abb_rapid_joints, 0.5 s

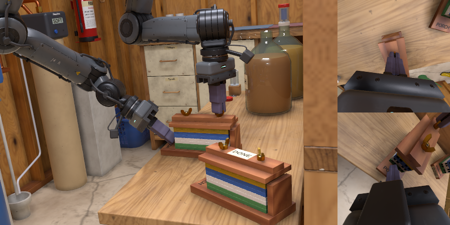R joints -37 -2 -61 75 53 4 -42, 101 66 757, 74 13 -66, 58 -61 53, 0. L joints -19 -2 -20 112 -61 -99 -128, 244 58 846, 0 0 -100, -45 -89 0, 3. Torso joints 618. Base. Camera 495 -854 1111, -38 89 -27, 93 36 -10
T_ROB_R: MoveAbsJ [-37.4,-2.1,-60.9,75.4,53.5,4.1,-41.8], vmax, fine, tool0;
T_ROB_R: g_MoveTo 0.0;
T_ROB_L: MoveAbsJ [-18.7,-1.5,-20.1,111.8,-60.6,-98.9,-128.1], vmax, fine, tool0;
T_ROB_L: g_MoveTo 3.1;
Set_torso [618.2];
Set_base [0.0,0.0,0.0];

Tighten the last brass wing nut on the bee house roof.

T_ROB_R: MoveAbsJ [-37.2,-2.2,-60.6,75.0,53.0,3.6,-41.6], vmax, fine, tool0;
T_ROB_R: g_MoveTo 0.1;
T_ROB_L: MoveAbsJ [-18.8,-1.8,-19.9,111.9,-61.0,-99.1,-129.0], vmax, fine, tool0;
T_ROB_L: g_MoveTo 30.1;
Set_base [0.1,0.0,0.0];
